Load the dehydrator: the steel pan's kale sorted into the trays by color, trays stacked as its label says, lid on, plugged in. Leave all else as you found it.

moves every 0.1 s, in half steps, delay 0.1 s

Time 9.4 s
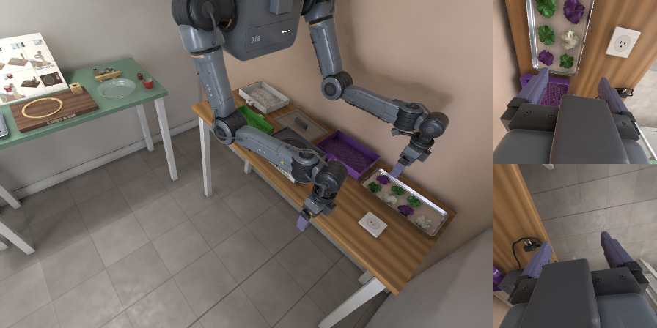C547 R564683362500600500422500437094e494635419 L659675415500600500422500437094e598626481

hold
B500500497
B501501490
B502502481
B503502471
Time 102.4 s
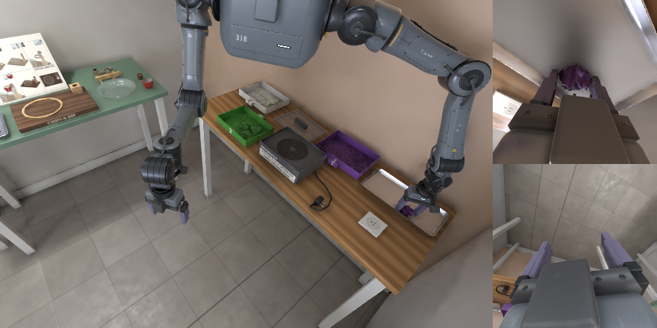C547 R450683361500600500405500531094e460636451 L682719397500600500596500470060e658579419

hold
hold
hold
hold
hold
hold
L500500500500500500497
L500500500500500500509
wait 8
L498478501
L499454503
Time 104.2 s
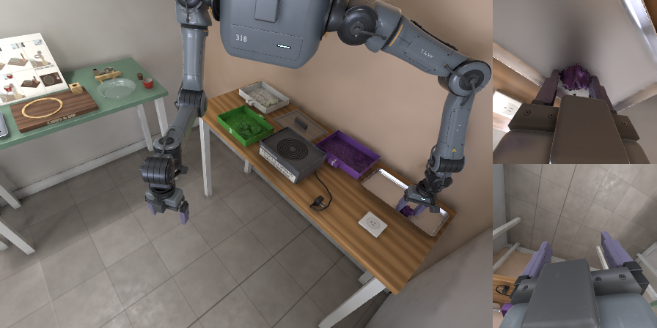C547 R450683361500600500405500531094e460636451 L681718397500600500596500470057e658579419

L498426507
L486414522500498500500
L469428546500496500500
L454454570501494502500
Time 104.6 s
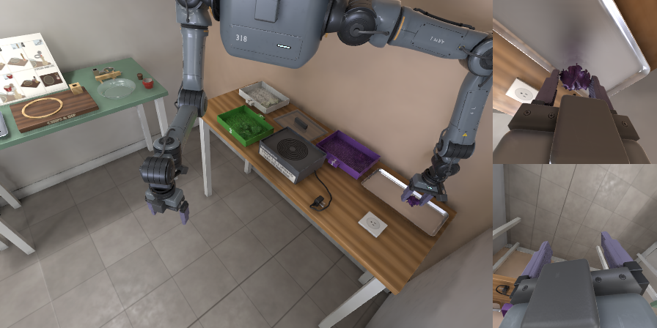C547 R450683361500600500405500531094e460636451 L680702400501600499596499471057e660563417

L444480586501492502500
L442494591500492500500
L438502592500492500500
L440502592501492502500
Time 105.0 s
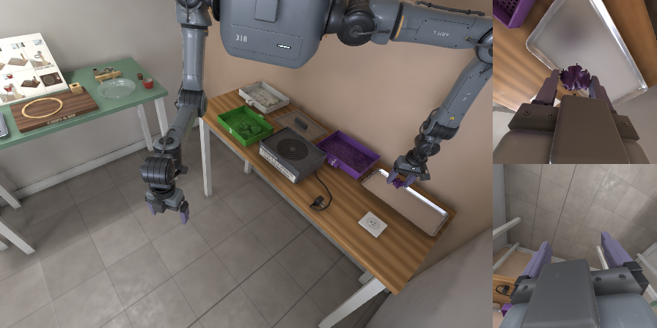C547 R450683361500600500405500531094e460636451 L667698419500600500597499477057e660553416

L440500592501492502500
L441500594500492500500
L439502594500492500500
L440504592500492500500
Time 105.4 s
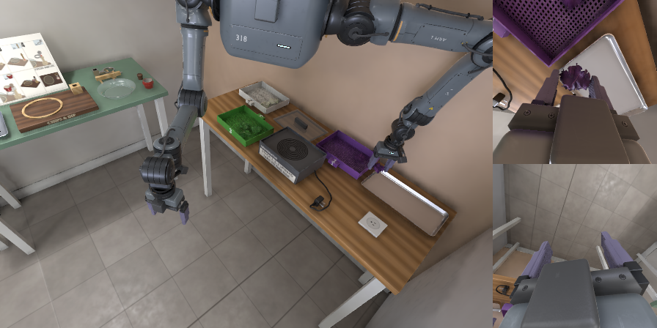C547 R450683361500600500405500531094e460636451 L652698442500600500599500484057e661557418

L444518584500492500500
L451538575501492502500
L467562551
L484574528502498499500
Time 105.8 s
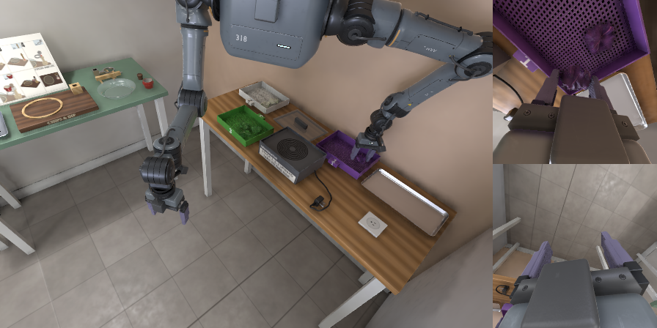C547 R450683361500600500405500531094e460636451 L642706458499600500599501489057e662571425

L492562509
L498542501500500500510
L502520499
L499506498
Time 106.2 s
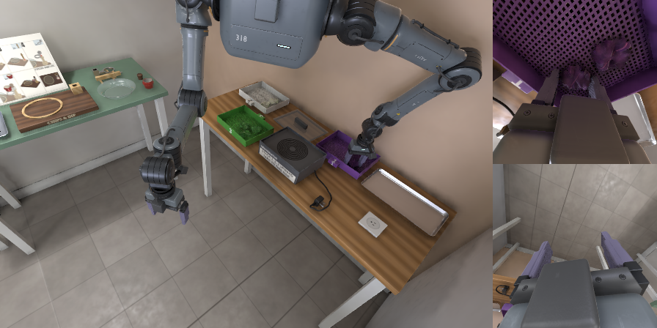C547 R450683361500600500405500531094e460636451 L641716460500600500599500489058e660579428

hold
L500500500
hold
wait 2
L500484500
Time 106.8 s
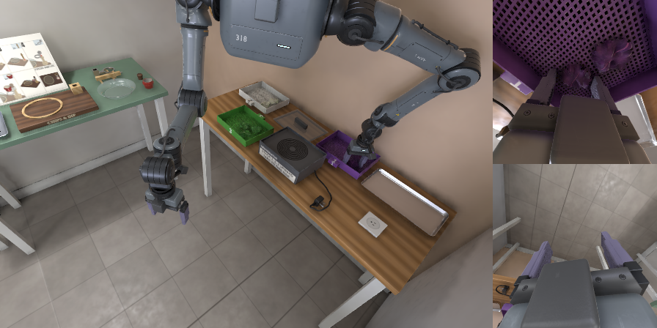C547 R450683361500600500405500531094e460636451 L641716460500600500599500489067e660580428

L500464500
L502438499
L500420500
L502418499
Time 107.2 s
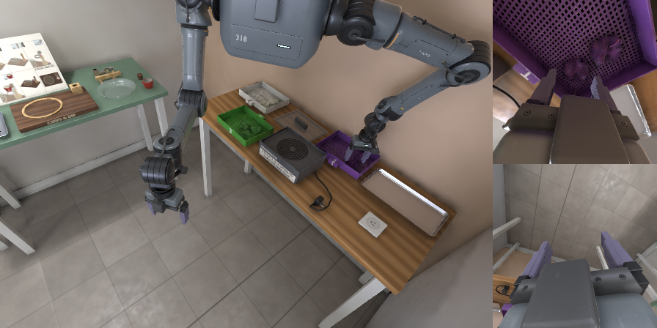C547 R450683361500600500405500531094e460636451 L641704460500600500599500489067e662569424

L500428500
L500448500
L500468500
L500484500
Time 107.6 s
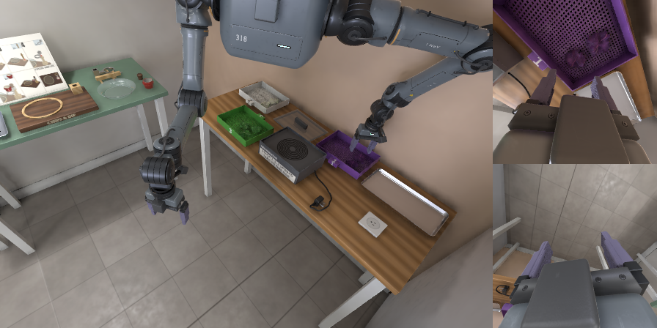C547 R450683361500600500405500531094e460636451 L641691459500600500599500489067e662560420

hold
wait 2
B501495501
B502486504
B504476507
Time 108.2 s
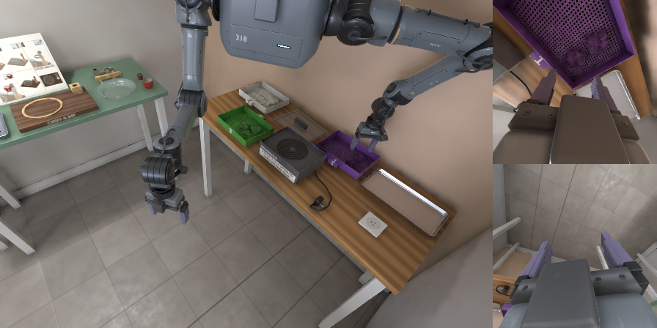C547 R449683361500600500405500530094e457636451 L640691460500600500599500489067e659559421

B506467510
B507459512
B508452514
B510445516
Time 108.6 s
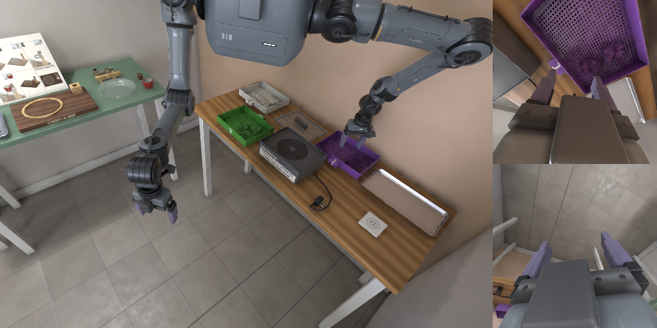C547 R439683361500600500404500528094e446636451 L627691465500600500600500492067e649559426

L498500501 B511440517
B511436518
B512435519
B512434519
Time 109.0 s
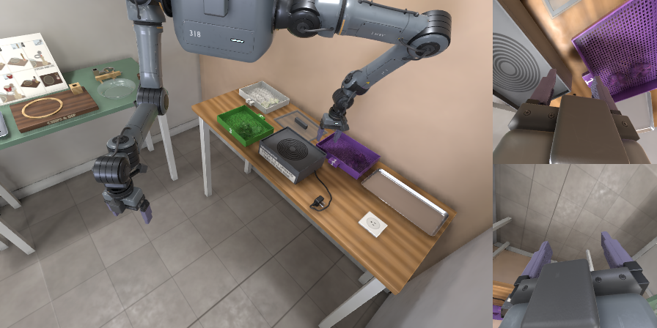C547 R419683360500600500403500523094e421636450 L601691473500600500600500497067e625559436

B512435519
B511436519
B511440517
B510445516
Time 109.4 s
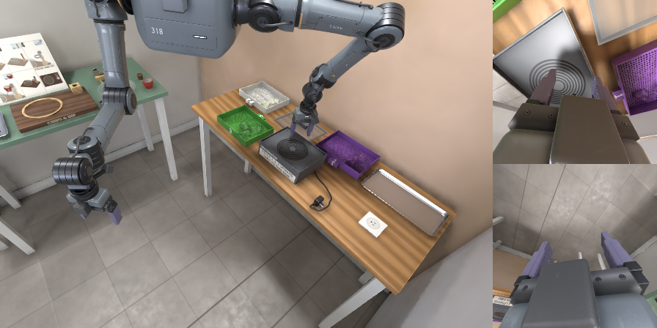C547 R396683357500600500401500517094e393636447 L572691482500600500600500503067e597559445

B509451514
B507458512
B506467510
B504476507
